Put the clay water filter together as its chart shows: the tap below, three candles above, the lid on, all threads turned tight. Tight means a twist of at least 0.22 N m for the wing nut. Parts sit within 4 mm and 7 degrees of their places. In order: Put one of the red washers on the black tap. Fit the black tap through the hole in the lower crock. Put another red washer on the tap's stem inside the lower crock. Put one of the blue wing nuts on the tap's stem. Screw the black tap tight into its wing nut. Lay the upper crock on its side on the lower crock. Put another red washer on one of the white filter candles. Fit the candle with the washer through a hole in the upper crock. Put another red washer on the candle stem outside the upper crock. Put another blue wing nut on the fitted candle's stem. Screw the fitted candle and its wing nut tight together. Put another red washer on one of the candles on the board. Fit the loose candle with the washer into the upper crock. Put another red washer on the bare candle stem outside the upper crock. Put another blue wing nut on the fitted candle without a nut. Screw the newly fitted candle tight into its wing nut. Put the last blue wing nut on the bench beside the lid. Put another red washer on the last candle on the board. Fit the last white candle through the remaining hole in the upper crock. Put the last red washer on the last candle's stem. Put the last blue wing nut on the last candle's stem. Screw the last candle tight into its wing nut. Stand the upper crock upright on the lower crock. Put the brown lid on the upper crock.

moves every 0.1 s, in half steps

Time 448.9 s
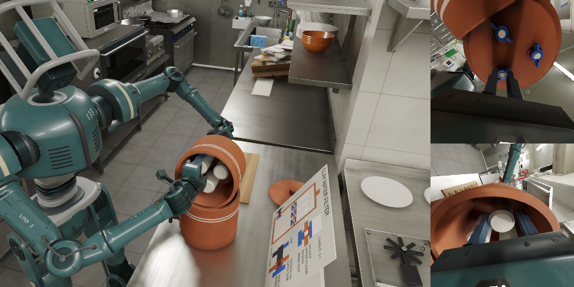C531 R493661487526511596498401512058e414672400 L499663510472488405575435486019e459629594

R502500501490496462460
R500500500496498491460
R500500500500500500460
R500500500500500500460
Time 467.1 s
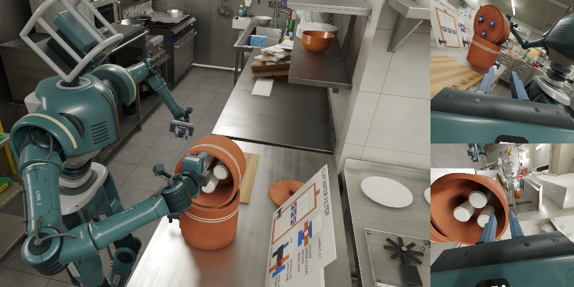C531 R496642468529513595504401512026e412653387 L469694588506489401402479496034e425637644

R515484546
R516496549e533498515
R516504551e533496515
R514508552e532500516
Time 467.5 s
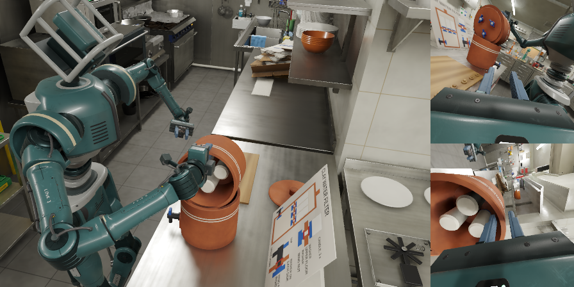C531 R499641479528513595504401512026e419652390 L469694588506489401402478496034e425637644

R514506552e533504519
R513506545e528504519
R512506535e523504516
R506504517e513502510
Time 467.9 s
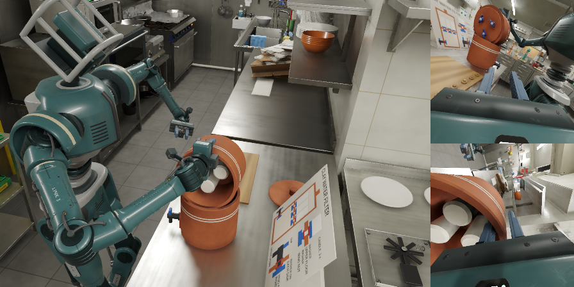C531 R502642487529513595504401512026e425653394 L469694588506489401402479496034e425636644

R501500505e505500503
Re500498500
hold
R500500500498500499473
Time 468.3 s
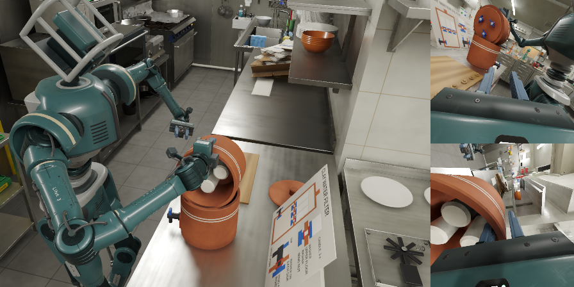C531 R502642488529513595504401512026e426653395 L469694588506489401402479496034e425636644

hold
hold
hold
hold
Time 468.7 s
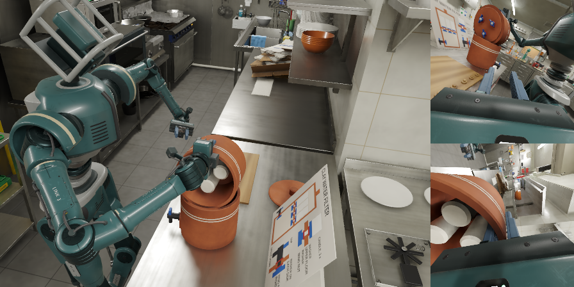C531 R502642488529513595503401513012e426653395 L469694588506489401402478496034e425636644

hold
hold
R500498500500500500500
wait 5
R498496499
hold
hold
R500484500
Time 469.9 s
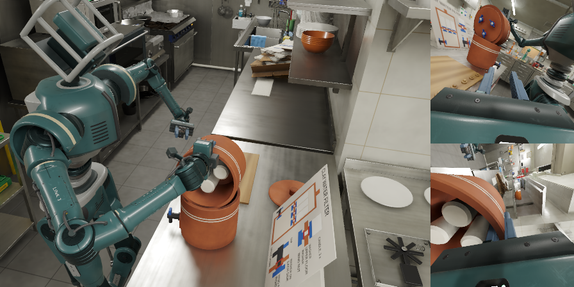C531 R502643488529513595504401513009e426653394 L469694588506489401402478496034e425636644

R500472500
R499460497
R496452495
R495454497
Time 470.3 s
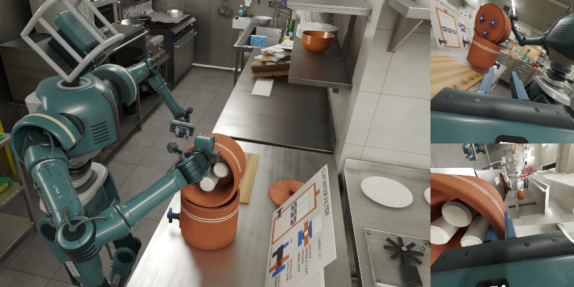C531 R502639487528518594506402517009e427649394 L470694588506489401402478496034e425636644

R496462502
hold
hold
hold
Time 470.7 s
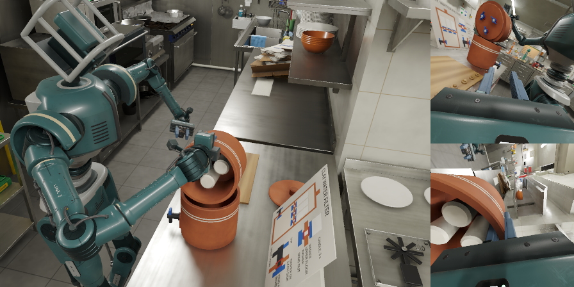C531 R502637488528517594505401516009e427649394 L470694588506489401402478496034e425636644

hold
R497482498509500496500
R497482498512500495500
R497476501504502498500
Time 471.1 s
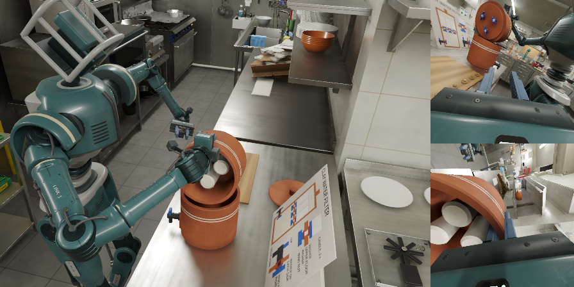C531 R502638488528515595505401515009e427650394 L470694588506489401402478496034e425636644

R496468502490508501500
R495460501482512503500
R496460500478512506500
R498464499478512506500
